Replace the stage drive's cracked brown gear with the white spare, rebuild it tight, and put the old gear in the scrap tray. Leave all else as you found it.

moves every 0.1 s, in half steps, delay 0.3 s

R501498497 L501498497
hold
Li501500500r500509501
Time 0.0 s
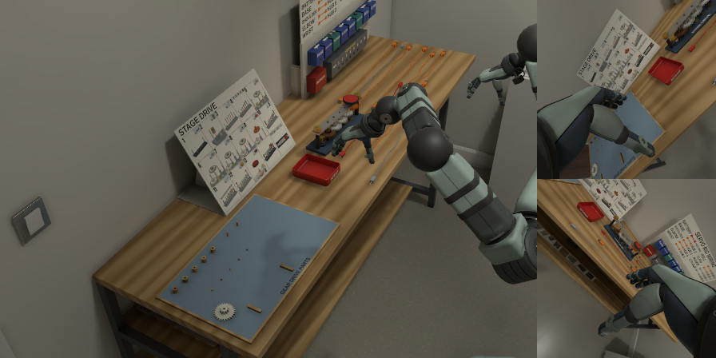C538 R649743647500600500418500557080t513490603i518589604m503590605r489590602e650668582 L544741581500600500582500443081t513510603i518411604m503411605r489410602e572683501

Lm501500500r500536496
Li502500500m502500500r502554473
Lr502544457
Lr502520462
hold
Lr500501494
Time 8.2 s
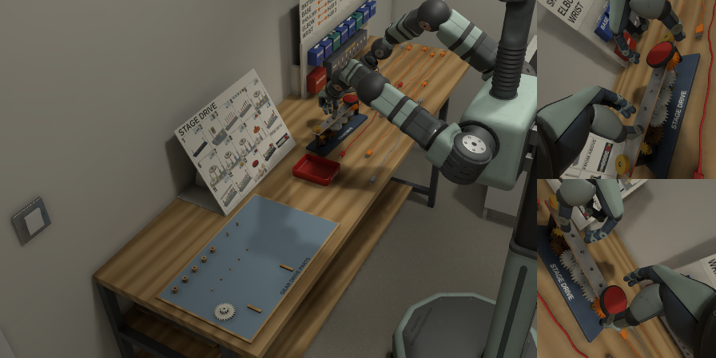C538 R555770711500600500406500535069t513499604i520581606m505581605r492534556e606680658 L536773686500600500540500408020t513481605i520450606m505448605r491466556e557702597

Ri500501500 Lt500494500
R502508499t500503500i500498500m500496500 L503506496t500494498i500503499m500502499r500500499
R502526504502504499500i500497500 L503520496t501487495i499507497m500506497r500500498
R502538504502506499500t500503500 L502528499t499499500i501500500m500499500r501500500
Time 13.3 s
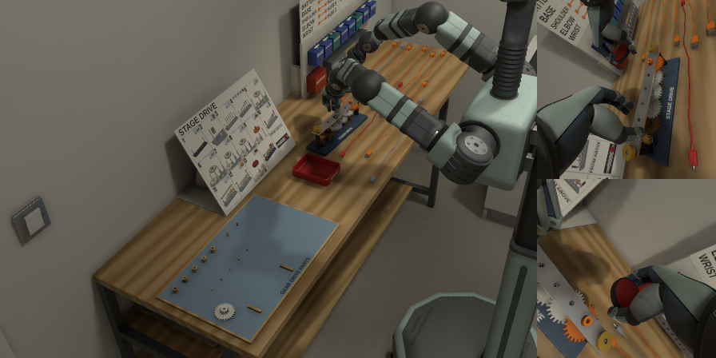C538 R544766721501600500413501550034t513513604i520562604m506557604r491536546e605685662 L539767677499600500522500402035t513485605i520437606m506438605r491466556e551695587

R486592509501524502500 L529498417499526498500
R497590499501520502500 L520498444500518500500
R503586496500518500500 L510500475
R504570498500512500500
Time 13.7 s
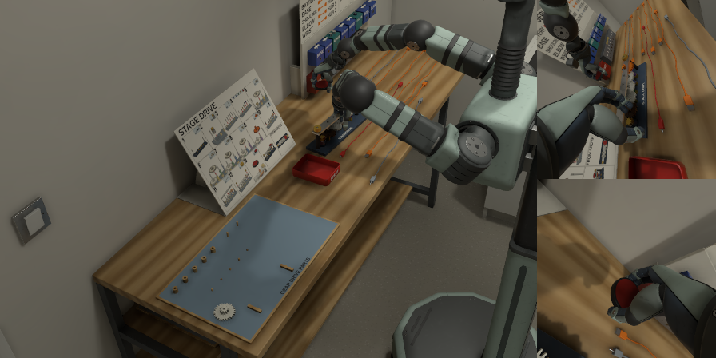C538 R531776730501600500425500566033t513513604i520562604m506557604r491536546e600702669 L545766657499600500498500400036t513485604i520437605m506436605r491466556e544688568

R504550500
R504528500503502501500
R504510498
hold
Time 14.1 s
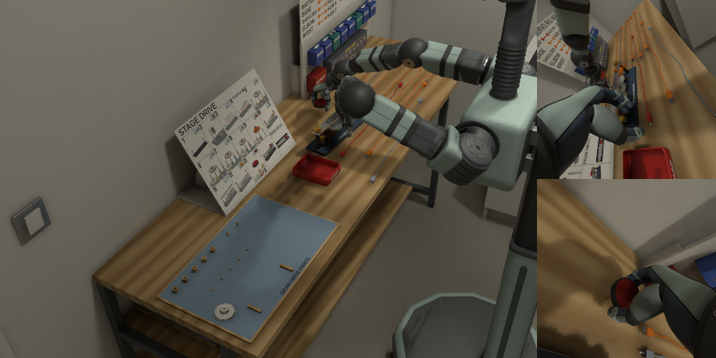C538 R530794730501600500434501575033t513513604i520562604m506557604r491536546e598716670 L547766650499600501490501401036t513485604i520437605m506436605r491466556e542687562

hold
hold
hold
hold
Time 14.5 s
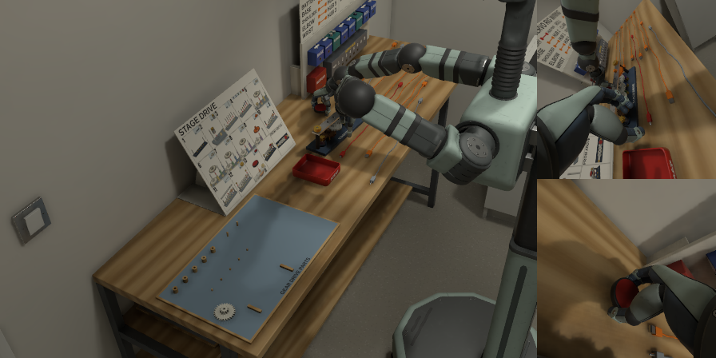C538 R530798731500600501435500576033t513513604i520562604m506557604r491536546e598719670 L548766650499600500490500401036t513485604i520437605m506436605r491466556e542687562

R506496495m499487496
L502500499
hold
hold
Rt501526494i499488498 L502498499
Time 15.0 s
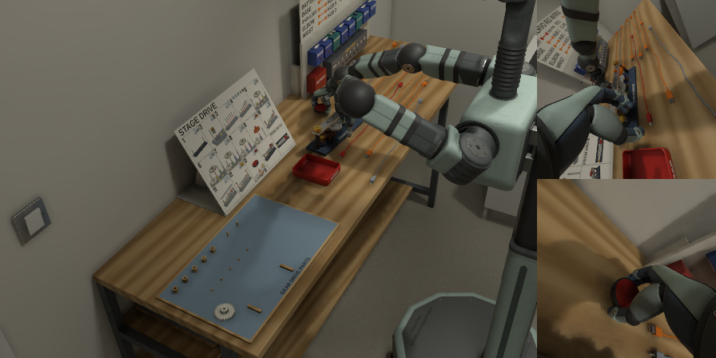C538 R531798731500600501435500576033t513513604i520562604m506557604r491536546e598718670 L547767650500600500490500401036t513485604i520437605m506436605r491466556e542687562

Rt500512498i499494499m499494498
Rt500499500i499500500m500499500
Ri500501500m500501500
hold
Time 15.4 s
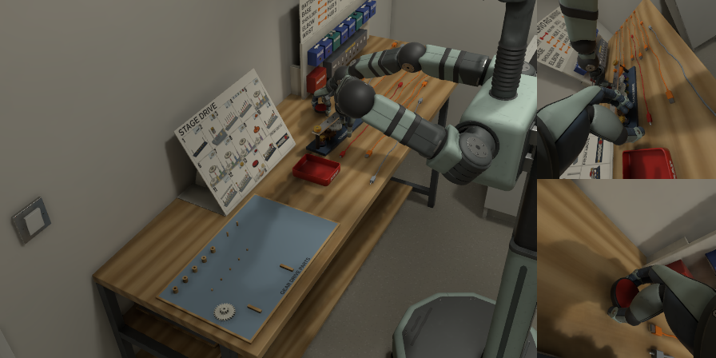C538 R531798731500600501435499576034t513513604i521562604m506557604r491536546e598718670 L547767651500600500490500401036t513485604i520437605m506436605r491466556e542687562

Rt500501500i500501500m500501500
Ri500501500m500501500
Rt500497500i500505500m500506500r500500501
Rt500493501i500510501m500515500r500499504
R504496498t500489500i500513500m500517500r500498506
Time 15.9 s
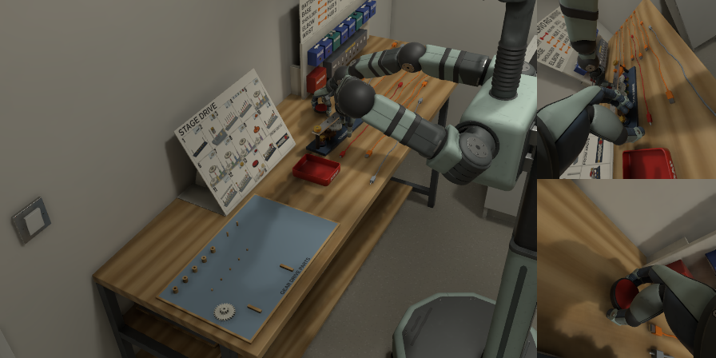C538 R531798731500600501435499576040t513510604i520565605m505559605r491536546e598718670 L547767651500600500490500401036t513485604i520437605m506436605r491466556e542687562

R504492498t500492500i500509500r500498506
R504476498t500497500i500503500r500499505
R503456496t500501500
R503436496
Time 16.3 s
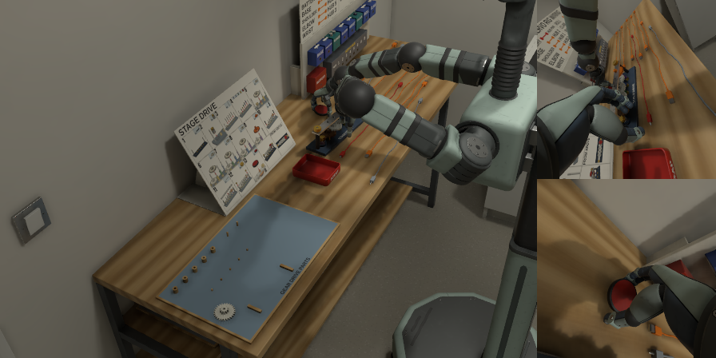C538 R531798731500600501435499576061t513502604i520576605m506575605r492534551e598718670 L547767651500600500490500401036t513485604i520437605m506436605r491466556e542687562

R503424496
R504418498
R506416499
R518422500
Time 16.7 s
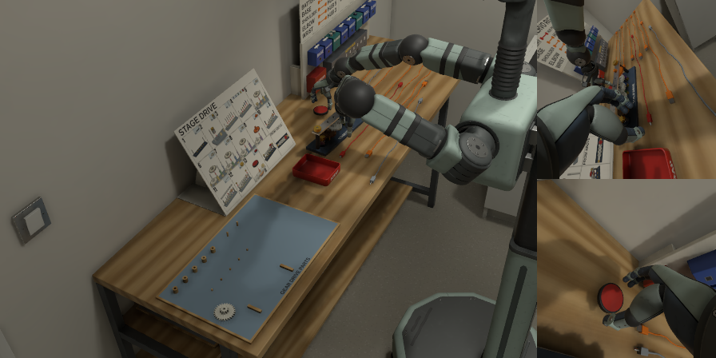C538 R531788731500600501435499576064t513501604i520577605m506578605r492534555e598711669 L547767651500600500490500401036t513485604i520437605m506436605r491466556e542687562

R535432503
R564456509500502500500e517448490
R588478513e519450489
R601494516
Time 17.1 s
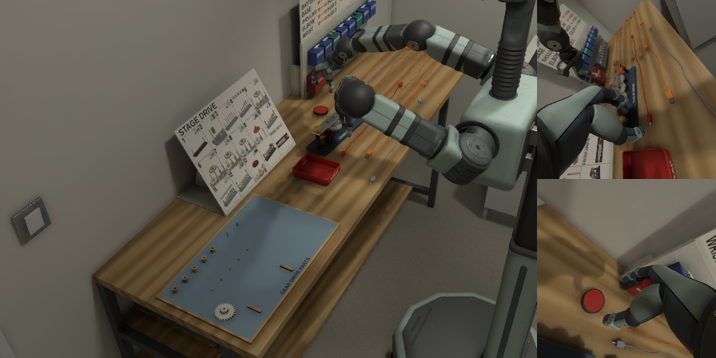C538 R533771731500600501435499576063t513501604i520577605m506578605r492534555e600699667 L547767651500600500490500401036t513485604i520437605m506436605r491466556e542687562

R603498517
R601500516
R599498517
R588498513
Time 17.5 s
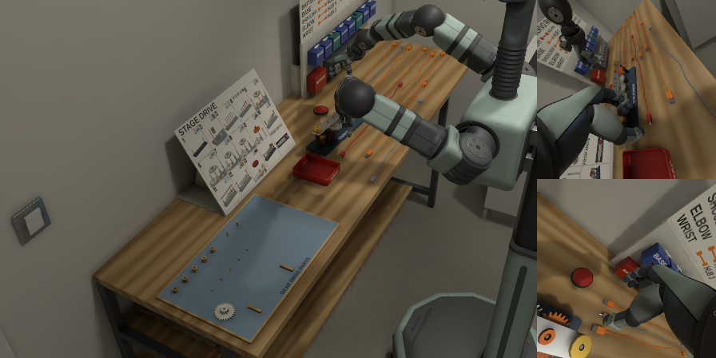C538 R552767734500600501435499576063t513501604i520577605m506578605r492534555e605686664 L547766650500600500490500401036t513485604i520437605m506436605r491466556e542687562

R571498510499502498500
R542498504
R513498500
hold
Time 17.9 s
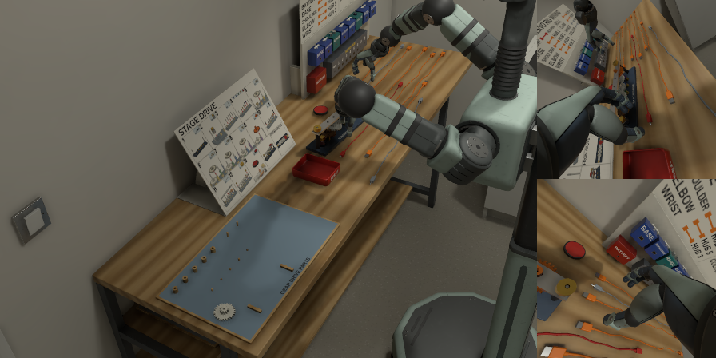C538 R572767737500600501435499576063t513501604i520577605m506578605r492534555e611679666 L548767651500600500490500401036t513485604i520437605m506436605r491466556e542687562

R501500497
B500500501
B500499508
B500498522
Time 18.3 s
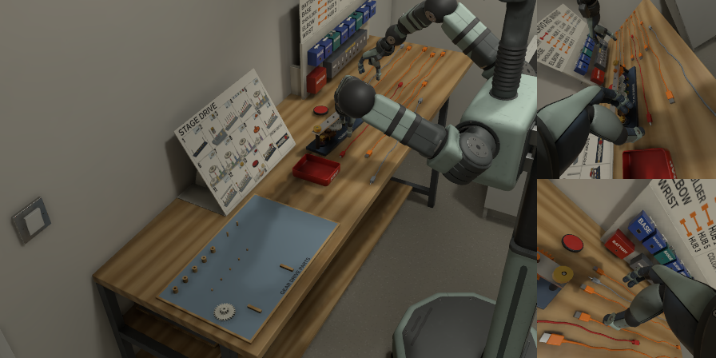C538 R575767738501600501436500577063t513501604i520577605m506578605r492534555e613677667 L547767651500600500490500400036t513485604i520437605m506436605r491466556e542687562

B500497538
B500497551
B500496562
B501495568
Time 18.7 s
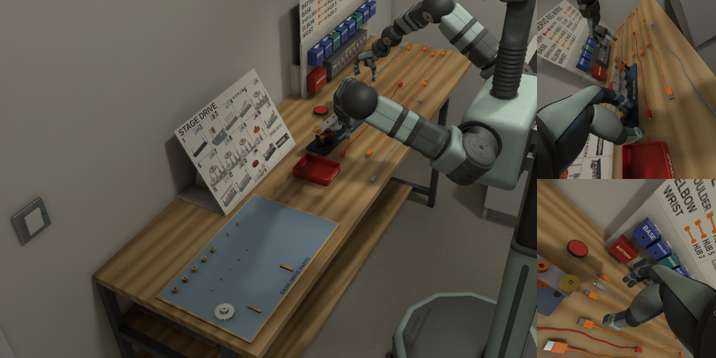C538 R569767735501600500433500574063t513501604i520577605m506578605r492534555e611677666 L545767647499600500494500400036t513485604i520437605m506436605r491466556e543687559

B501495571
B500495570
B500495565
B500496556
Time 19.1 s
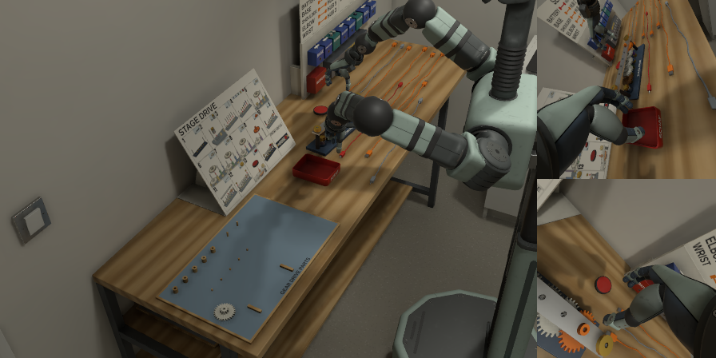C538 R541767719501600501420500560063t513501604i520577605m506578605r492534555e597677660 L535767627499600500513500401036t513485604i520437605m506436605r491466556e549687543

B500497546
B500498532
B500499516
hold
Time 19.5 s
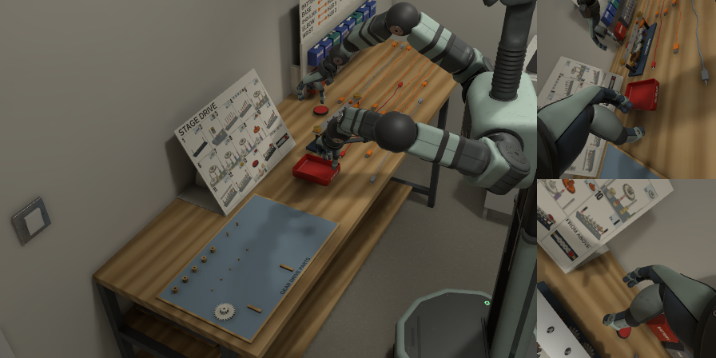C538 R518767698500600501410500544063t513501604i520577605m506578605r492534555e583677650 L529767607499600500531500405036t513485604i520437605m506436605r491466556e559687526

hold
hold
hold
hold
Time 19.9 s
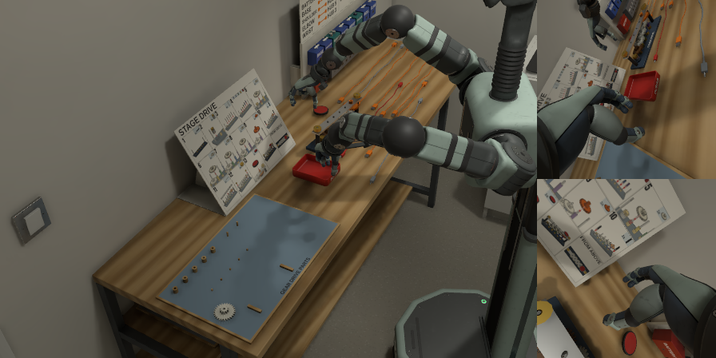C538 R513767693500600501408500540063t513501604i520577605m506578605r492534555e579677646 L528767603499600500535500406036t513485604i520437605m506436605r491466556e563687521

R513488505500536500500t500504500i500497500m500497500
R526478512500574500500t500508500i500494500m500494500
R536480516501590502500t500510500i500491500m500491500
R545490521502590499500t500506500i500489500m500489500
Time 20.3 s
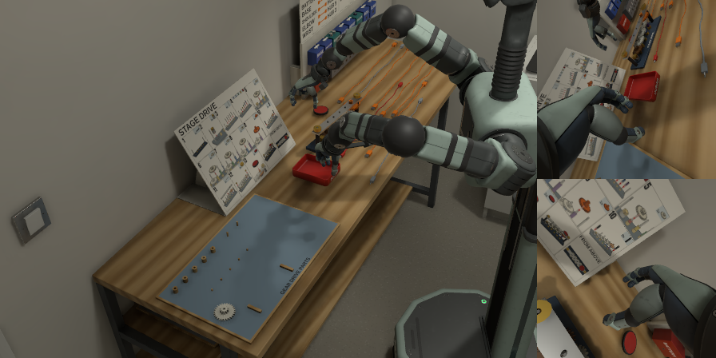C538 R514767694501600501410500543063t513501604i520577605m506578605r492534555e580677646 L528767603499600500535500406036t513485604i520437605m506436605r491466556e562687521

R550496525500590500500t500505500i500495500m500495500
R549498528500590500500t500504500i500496500m500495500
R550500530502590499500t500504500
R550500527502590499500i499497500m500498500
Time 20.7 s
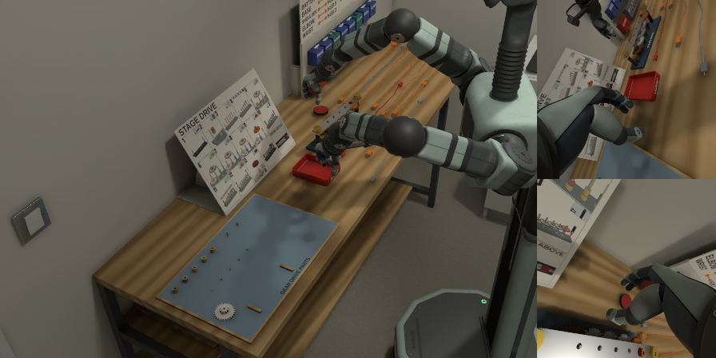C538 R522763697501600500455500589044t513510604i520566605m506567605r492534555e580676636 L528767602499600500535500406036t513485604i520437605m506436605r491466556e562687521

R552498526500590500500t501511499i499493499m500494499r500500499
R552498526500592500500t500500501i500499500m500500501r500500501
R551500529500590500500t500499500
R550500527500590500500r500500501
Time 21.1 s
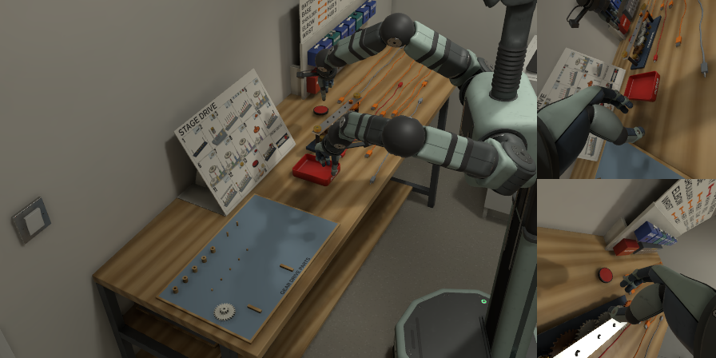C538 R532764703500600500520500598036t513515604i520563605m505564605r492534555e578679636 L528767603499600500535500406036t513485604i520437605m506436605r491466556e562687521

R550498527500590500500m500501500
R552498526500590500500i500501500
R552500526500588500500
R552500526499590498500
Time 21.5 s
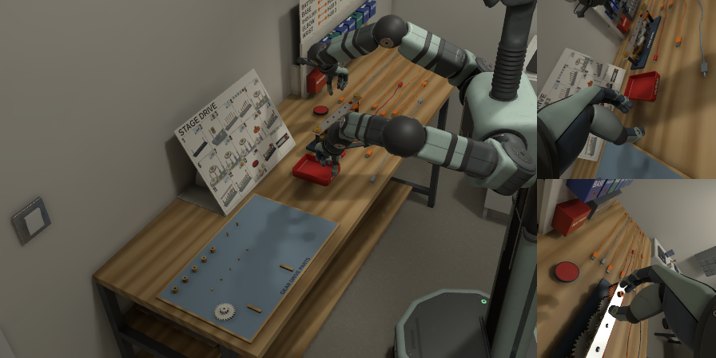C538 R543764709499600500578500563035t513516604i520563605m506564606r492534556e575684646 L528767603499600500535500406036t513485604i520437605m506436605r491466556e562687521

R550500527499590498500
R550502525500590500500e517530574
R545508521500590500500
R536514516500588500500
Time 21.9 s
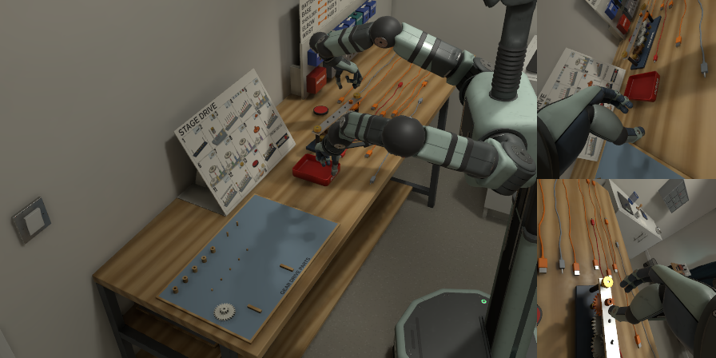C538 R553764715500600500600500501036t513515604i520564605m506564606r492534556e574691661 L528767603499600500535500406036t513485604i520437605m506436605r491466556e562687521

R522528509500586500500
R512536501500578500500
R505526497500550500500
hold
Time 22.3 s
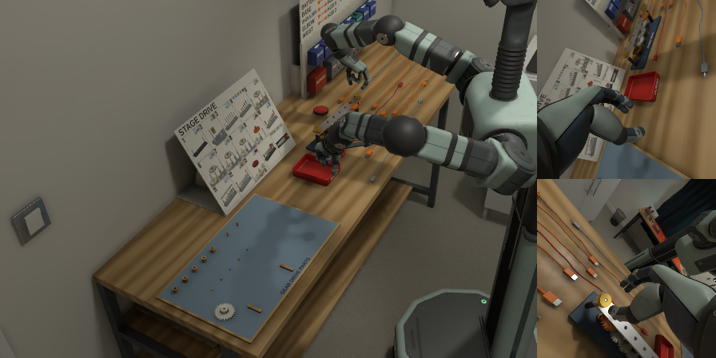C538 R562767720500600501579500439036t513515604i520564605m506564606r492534556e579698677 L528766603499600500535500406036t513485604i520437605m506436605r491466556e562687521

hold
hold
hold
hold
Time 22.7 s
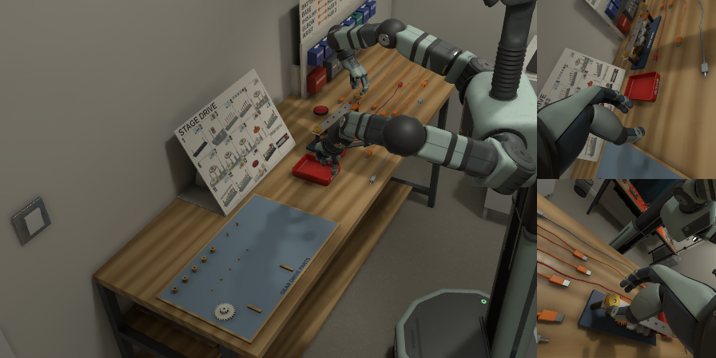C538 R562771720500600500557500418036t513515604i520564605m506564606r492534556e583704684 L528767603499600500535500406036t513485604i520437605m506436605r491466556e562687521

hold
R501498497
R502498495
R502498495
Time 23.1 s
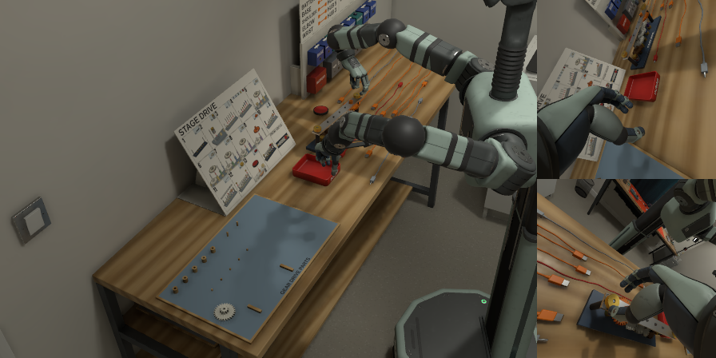C538 R562771720500600500557500418036t513515604i520564605m506564606r492534556e583704684 L528767603499600500535500406036t513485604i520437605m506436605r491466556e562687521

hold
hold
R502508499t500503500i500497500m500496500
R500518500t500505500i500495500m500494500
R500522500i500495500
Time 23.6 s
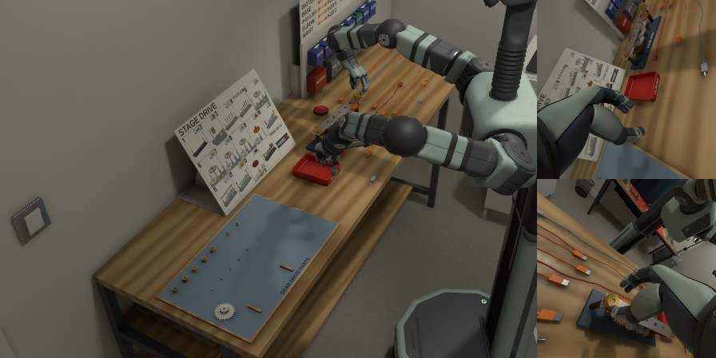C538 R562771720500600500557500418036t513515604i520564605m506564606r492534556e583704684 L528767603499600500535500406036t513485604i520437605m506436605r491466556e562687521

R501520497t500504500i500495500m500494500
R503510496t500503500i500495500m500494500
Rt500503500i500495500m500494500
R503498496t499503500i500495500m500499499
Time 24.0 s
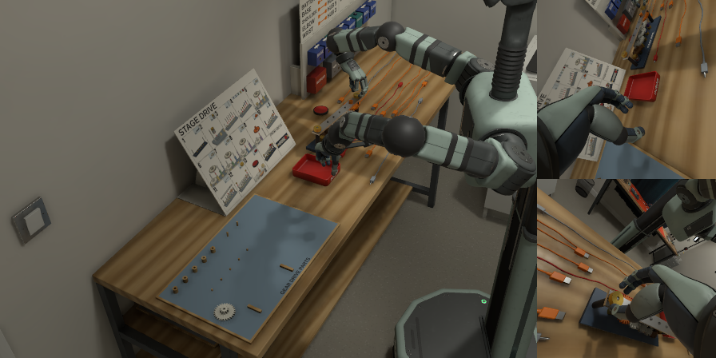C538 R562775721500600500557500418027t513519604i520559605m505559606r492534556e582707685 L528767603499600500535500406036t513485604i520437605m506436605r491466556e562687521

Rt499499500i500495500
Rt500504499i499498499m500496498
Rt501513496i499494497m499490497r500500498
Rt502521493i498490496m499487495
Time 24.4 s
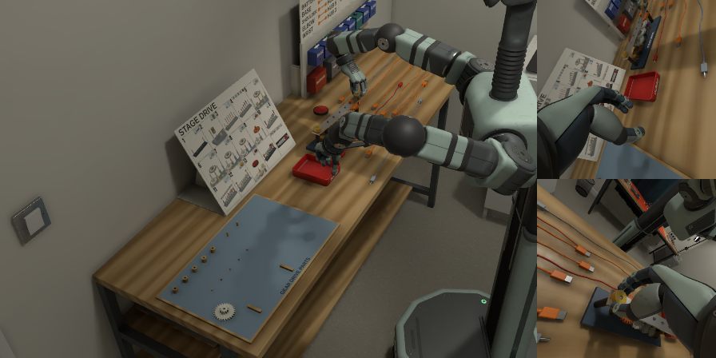C538 R562776720500600500557500418020t513521604i520554606m506555606r492534556e582708685 L528767603499600500535500406036t513485604i520437605m506436605r491466556e562687521

R501498497501494502500t502524491i498488496m499486494r500500497
R503498496501464502500t502523492
R503496496500432500500r500500498
R503496496500416500500m500487495r500500498
R503498496500412500500r500500498
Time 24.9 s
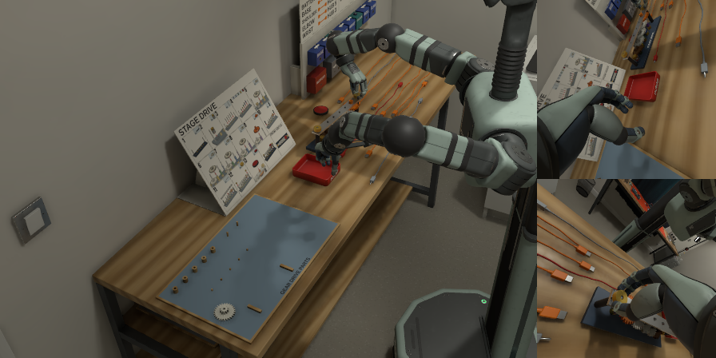C538 R562776721500600500559500419017t513524604i520552605m505554605r492534554e582708685 L528767603499600500535500406036t513485604i520437605m506436605r491466556e562687521

R503498496500412500500
R503498496500412500500t499523491r500500498
R503498496500412500500
R505498496502418499500
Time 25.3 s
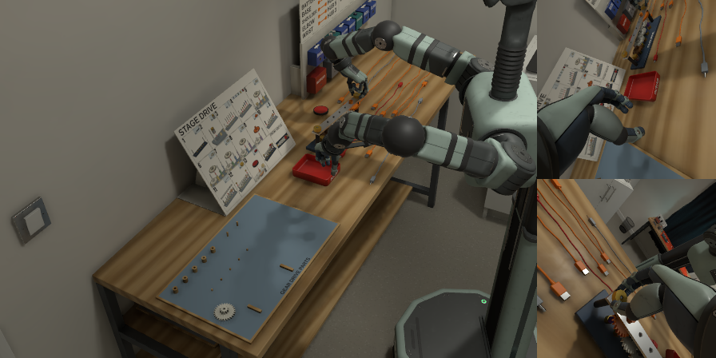C538 R562776720499600500593500463016t515523604i520552605m505553605r492534551e578701676 L528767603499600500535500406036t513485604i520437605m506436605r491466556e562687521

R505498496502448499500m499488495r500501498
hold
hold
R505498496
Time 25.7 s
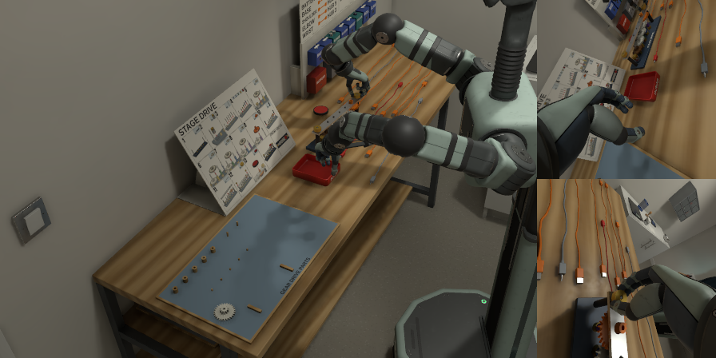C538 R562776721500600500597500526016t515523604i520552605m506553605r492534549e577691666 L528767603499600500535500406036t513485604i520437605m506436605r491466556e562687521

Rt498518494i499492497m500491496r500501500
Rt499506499i500497499m500497499
Rt500499500i500501500m500501500r500499500
R505498496500502500500r500499500
R503498496500510500500i499501500m500501500
R503498496500538500500t499500500m500501500
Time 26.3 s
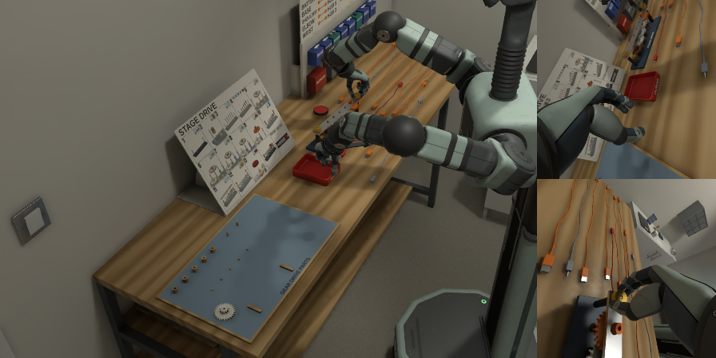C538 R562776721500600500594500534017t515523604i520553605m505553605r492535547e577689664 L528767603499600500535500406036t513485604i520437605m506436605r491466556e562687521

R504500498501568502500t499498500i500503500m500503500
R502500499501584502500t498495500i500506500m500506500r500500502
R502498499500586500500t498495500i500506500r500499505
R504498498500586500500t498498500i500503500r500500506
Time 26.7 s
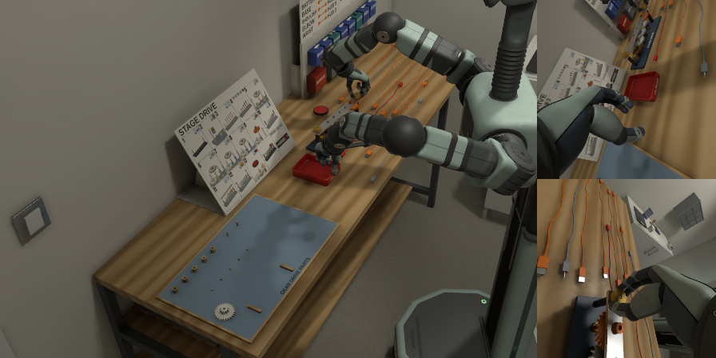C538 R562776720500600500598500522021t516521604i520555605m505555606r492534548e577691666 L528767603499600500535500406036t513485604i520437605m506436605r491466556e562687521

R503498496498588501500t499501500r500500505e518546551
R503498496498586501500r500500503
R504498498500580500500r500500502
R504498498500550500500
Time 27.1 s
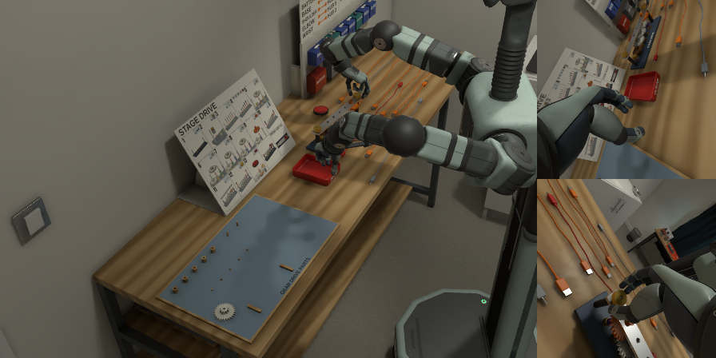C538 R562776720500600501592500460032t513516604i520561605m505561606r492534552e578702676 L528767603499600500535500406036t513485604i520437605m506436605r491466556e562687521

R503498496500516500500
hold
Rt499500500
hold
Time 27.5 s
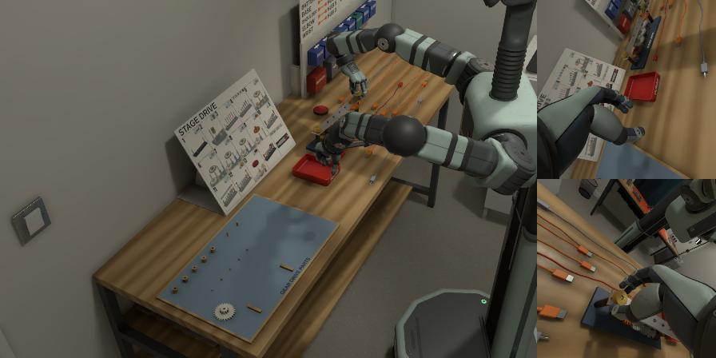C538 R562776721500600500558500419030t513518604i520560605m505561606r492534555e582708685 L528767603499600500535500406036t513485604i520437605m506436605r491466556e563687521

hold
Rt500503500i500497500m500496500
Rt500505500i500495500m500494500
R503498496500498500500i500495500
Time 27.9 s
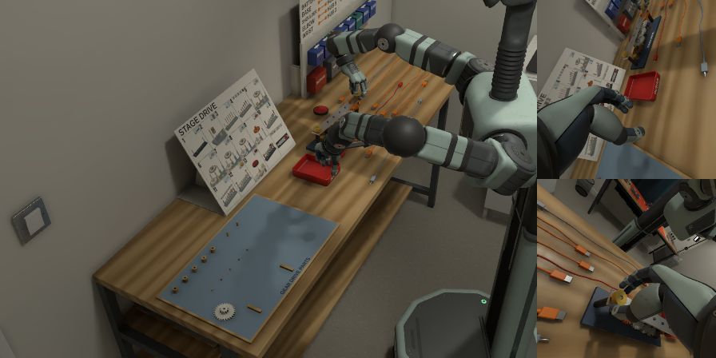C538 R562776720500600500557500418030t513518604i520560605m505561606r492534555e582708685 L528767603499600500535500406036t513485604i520437605m506436605r491466556e562687521

Rt500502500i500495500m500494500
R503498496501498502500t500499500i500495500m500494500
R503498496501496502500i500495500m500499499
Rt500506499i500498499m500496498
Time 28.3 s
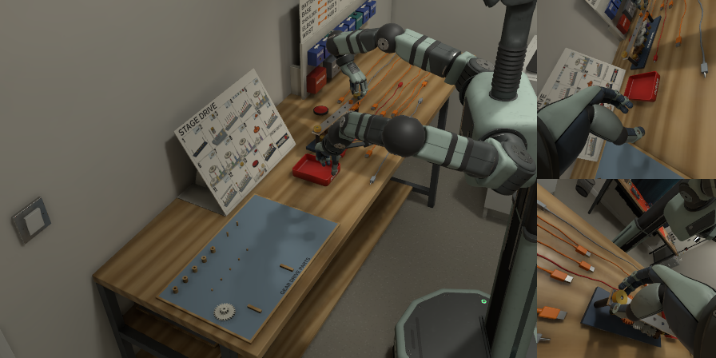C538 R562776721500600500558500418023t513521605i520556605m505556606r492534555e582708685 L528767603499600500535500406036t513485604i520437605m506436605r491466556e562687521

R504498498500492500500t501519495i499493497m500491496r500500498
R502498499500464500500t503529489i498488495m499487494
R504498498500432500500t502523492i498490496m499489495r500500497
R503496496500416500500
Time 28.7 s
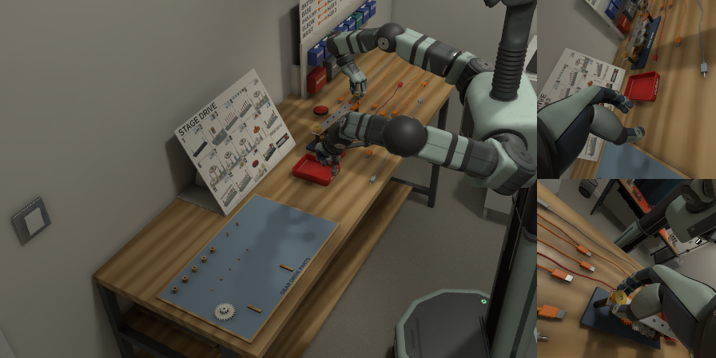C538 R562776720499600500559501420021t513520605i520553606m505554605r492534555e582708685 L528767603499600500535500406036t513485604i520437605m506436605r491466556e562687521

R503496496500416500500i498489496r500500498
R503496496502416499500t502522492r500500498
R503496496503416501500t502525491i498487496m500488495r500500498
R504496498501416502500t502528489i498485495m500487494r500500498
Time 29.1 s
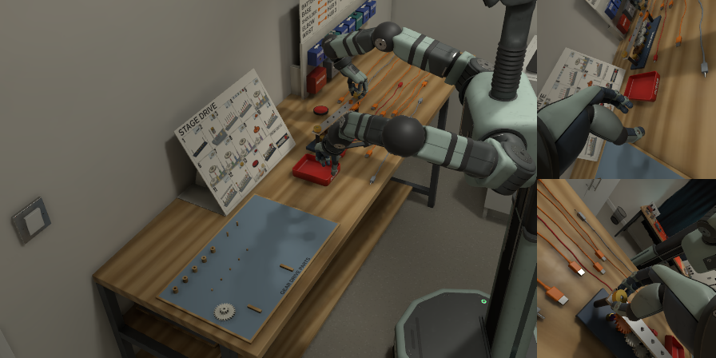C538 R561777720500600499587500451017t513523604i520553605m504552605r492534552e579703678 L528767603499600500535500406036t513485604i520437605m506436605r491466556e562687521

R504496498500422500500t502529488m500486494r500500498
R503496496500452500500m500487494r500501498
R503498496500484500500r500501498
hold
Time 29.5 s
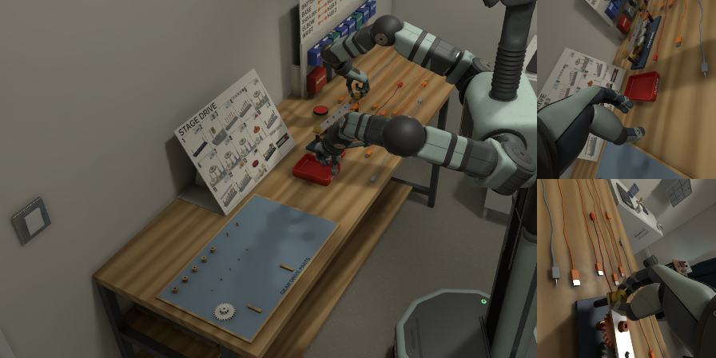C538 R562776721499600500599501513017t513523604i520553605m504552605r492534550e577693668 L528767603499600500535500406036t513485604i520437605m506436605r491466556e562687521

hold
Rt501529488i498485494r500501499
hold
R504498498500476500500t500526490i498486495m501489495
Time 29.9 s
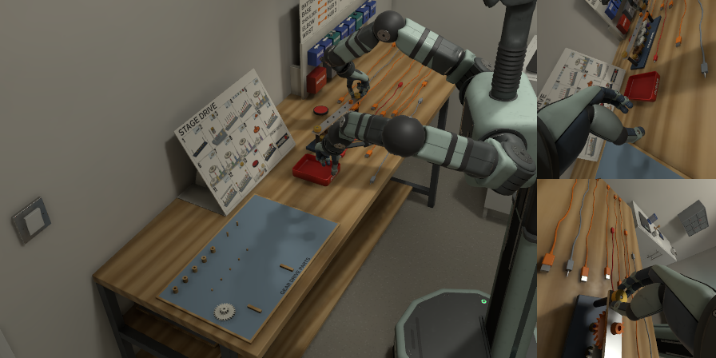C538 R562776720500600499594500534016t514523604i520553605m504552605r492535548e577689665 L528767603499600500535500406036t513485604i520437605m506436605r491466556e563687521

R504498498500430500500t500524491i497488496m501490496
R503496496501400502500t500523492i497489496m500491496
R503496496501392502500t501521492e516452455
R504498498500388500500t500520493
R503498496500388500500i499489496m500491496
